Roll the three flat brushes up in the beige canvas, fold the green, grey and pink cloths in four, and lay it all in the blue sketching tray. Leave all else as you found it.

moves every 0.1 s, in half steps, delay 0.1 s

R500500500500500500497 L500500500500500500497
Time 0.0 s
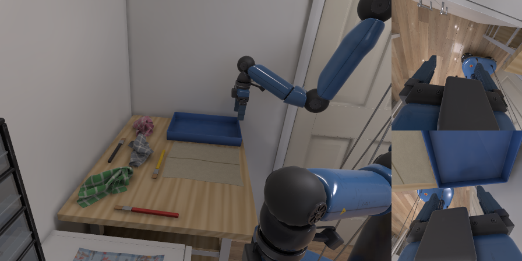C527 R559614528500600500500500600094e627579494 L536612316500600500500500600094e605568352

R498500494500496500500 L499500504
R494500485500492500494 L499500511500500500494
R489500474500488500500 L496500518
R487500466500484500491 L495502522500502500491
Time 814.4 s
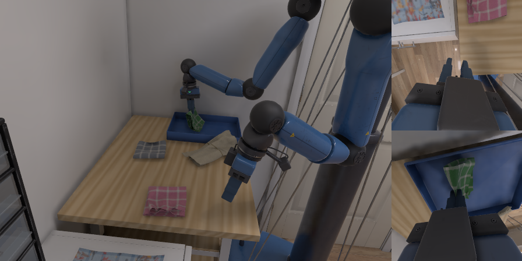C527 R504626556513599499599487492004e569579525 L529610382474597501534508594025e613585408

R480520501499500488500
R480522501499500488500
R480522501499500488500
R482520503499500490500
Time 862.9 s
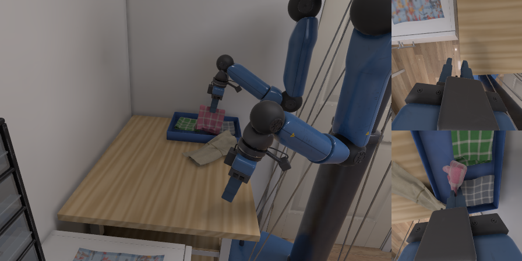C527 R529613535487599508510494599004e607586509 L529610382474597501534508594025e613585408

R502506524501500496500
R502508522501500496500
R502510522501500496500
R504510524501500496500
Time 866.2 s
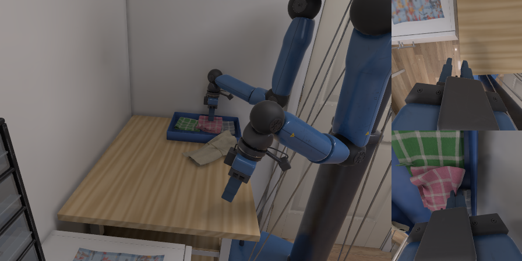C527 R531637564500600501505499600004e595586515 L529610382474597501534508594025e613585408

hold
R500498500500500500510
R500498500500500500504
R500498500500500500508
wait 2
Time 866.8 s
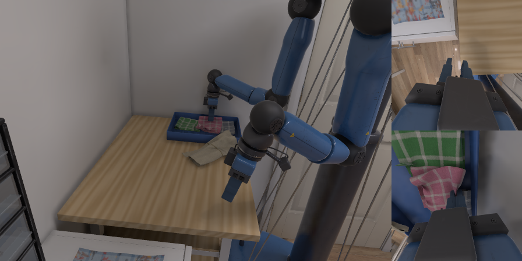C527 R531637564500600501505499600004e595586515 L529610382474597501534508594025e613585408

hold
R500498500500500500505
hold
R500498500500500500505
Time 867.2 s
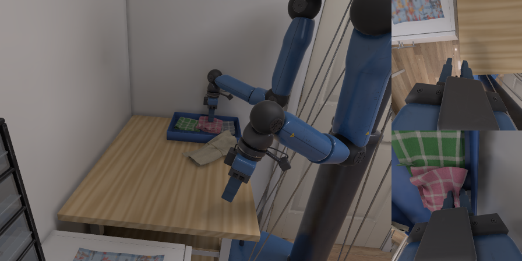C527 R531637564500600501505499600017e594586515 L529610382474597501534508594025e613585408

hold
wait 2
R500498500
R501492502502500499500
R501486502504500501500
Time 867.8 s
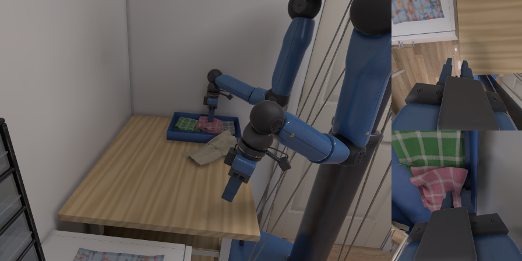C527 R531637564500600501505499600022e594586515 L529610382474597501534508594025e613585408

R501480502504500501500
R501472502504498501500
R495462497504494501500
R490458492505490503500
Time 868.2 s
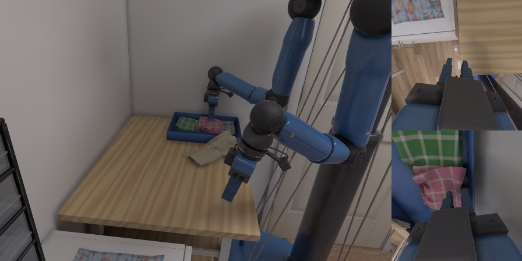C527 R531633564499600505504495600022e595586515 L529610382474597501534508594025e613585408

R485458490505486505500
R481460484506482507500
R480470480505478505500
R480480478502474501500
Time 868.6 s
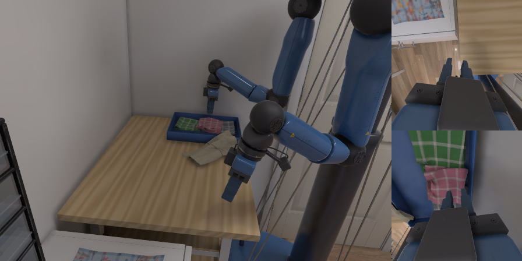C527 R527623562495599509494491599022e595586514 L529610382474597501534508594025e613585408

R478484473501472502500
R475486469501470502500
R474488465502468501500
R471486462502464501500
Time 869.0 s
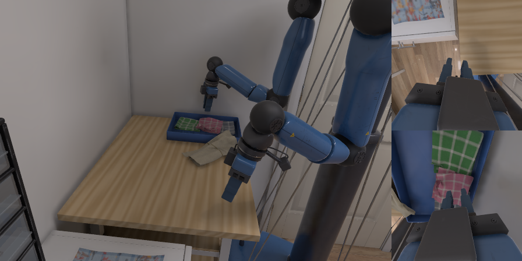C527 R523620556492599509473489596022e594586514 L529610382474597501534508594025e613585408

R471488460501464502500
R470488458501464502500
R470490458502464501500
R470490458503464503500
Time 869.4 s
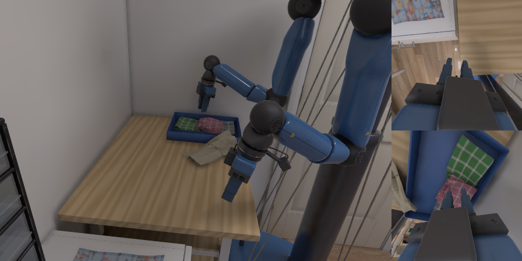C527 R516617547488599508449487585022e593586514 L529610382474597501534508594025e613585408

R473492460501464504500
R475492461501466502500
R478494464501470502500
R479494468501474502500
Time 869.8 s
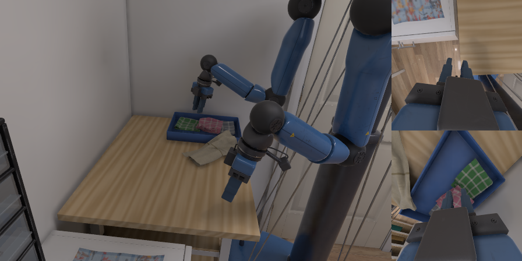C527 R510615538485599506428485568022e591585514 L529610382474597501534508594025e613585408

R483494474501478502500
R486496477500482500500
R490498484500488500500
R494498491500492500500
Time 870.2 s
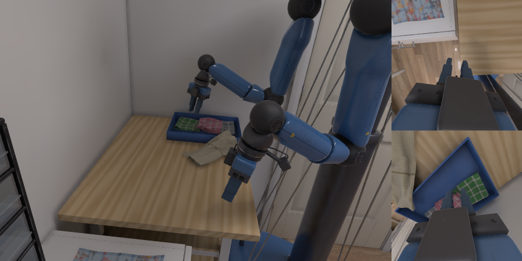C527 R506614532483599504417484554022e589585513 L529610382474597501534508594025e613585408

hold
R499500498
hold
hold
L494502516500502500500
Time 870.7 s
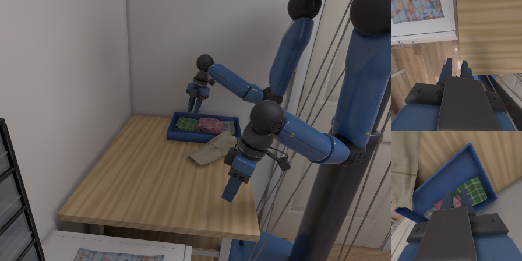C527 R505614530483599503415484551022e588585513 L529610382474597501534508594025e613585408

L486506533499506498500
L479510547499508496500
L475512556501510496503
L472514565501512496500
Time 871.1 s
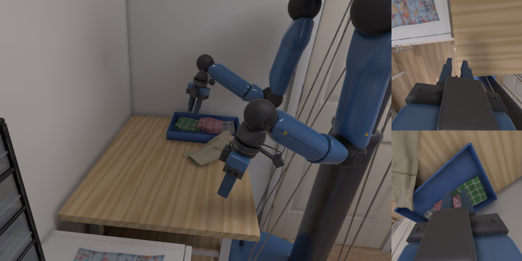C527 R505614530483599503416484551022e588585513 L526612389476597501537508592025e612585406

L470516574500512494500
L469518578500512494500
L468520583500514494500
L468520585501514496500
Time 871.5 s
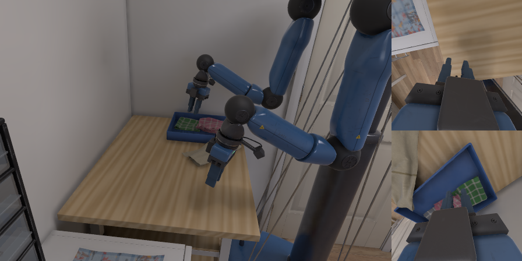C527 R505614530483599503416484551022e588585513 L519615404481598503546507589028e606586403

L472520582501514496500
L477520578500514494503
L480518575500512494500
L484520574500512494500
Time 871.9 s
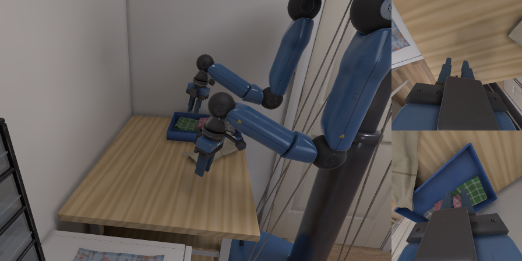C527 R505614530483599503416484551022e588585513 L513620422485599504555505583028e596586404

L487522576500512494500
L488524580500512492500
L489526584500512492500
L489528586500514492500
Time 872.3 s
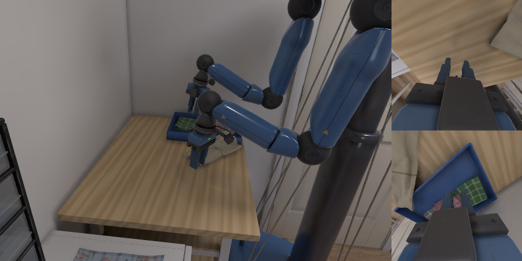C527 R505614530483599503416484551022e588585513 L510625439491600504563502578031e587585408

L491528583500514492500
L492526579500512492500
L493524574500510492500
L494520564500510494500
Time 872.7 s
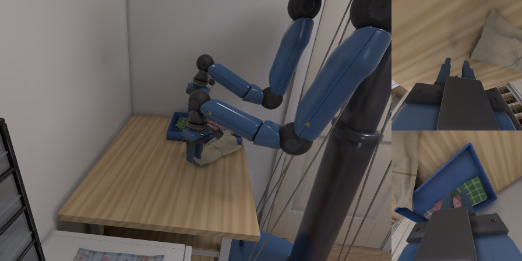C527 R505614530483599503416484551022e588585513 L507632458498600504570498571031e577582416

L495516553500510494500
L498512538
L496508524499504498500
L499504511
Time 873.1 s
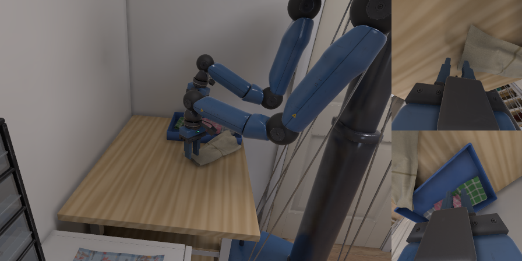C527 R505614530483599503416484551022e588585513 L506636470503600503574495567031e571579423

hold
hold
hold
hold
L503502503
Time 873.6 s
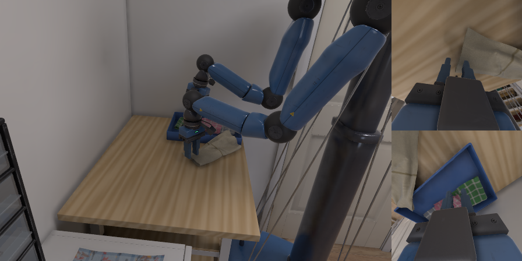C527 R505614530483599503416484551022e588585513 L506636471504600503575495566031e570578424

L506504507
L508504508
L506504507
L506506507
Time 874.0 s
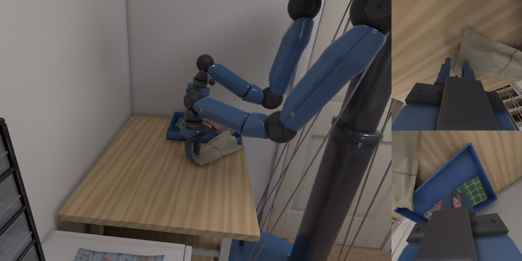C527 R505614530483599503416484551022e588585513 L507637473504600503575495566031e570578424

L506506507
L506508507
L506508507
L505508503
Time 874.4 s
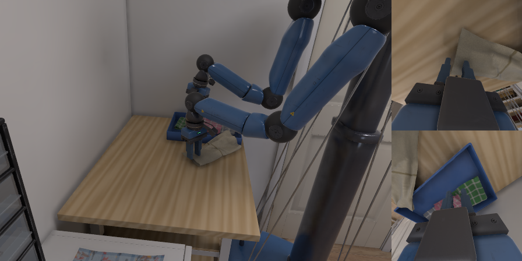C527 R505614530483599503416484551022e588585513 L508639474504600503575495566031e570578425

L502510501
L500510500
L500510500
L500510500
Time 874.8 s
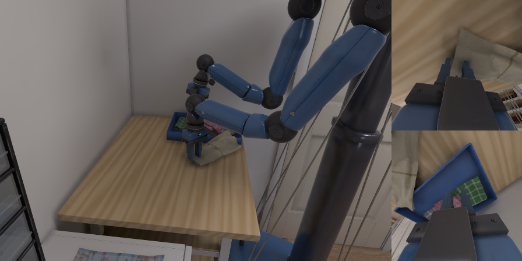C527 R505614530483599503416484551022e588585513 L509641474504600503575495566031e571578425

L500510500
L500510500
L501512498
L501500498
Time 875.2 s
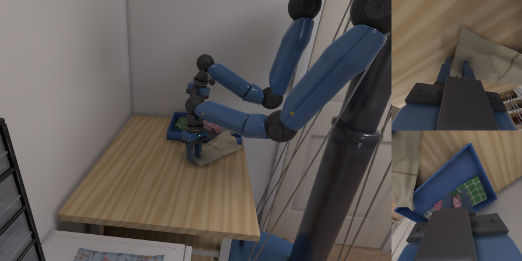C527 R506614530483598503416484551022e588585513 L509642475504600503575495566030e570578425

hold
hold
L500500500
hold
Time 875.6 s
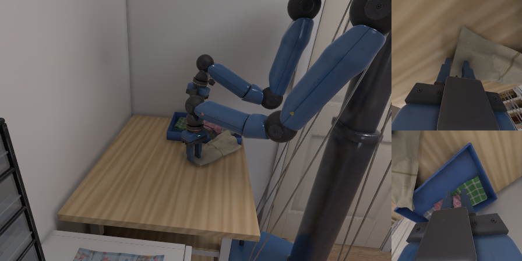C527 R505614530483599503416484551022e588585513 L509642475504600503575495566031e570578425

hold
hold
L499494498
L501486498
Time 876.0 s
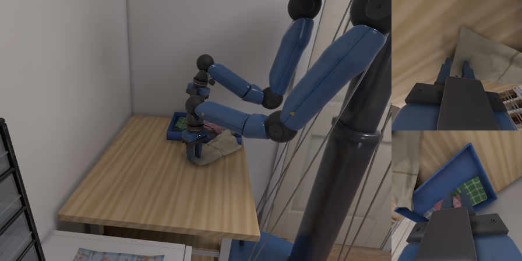C527 R505614530483599503416484551022e588585513 L509642474504600503575495566031e570578425

L501484498
L503486497502498501500
L506492490
L510496485500500500500
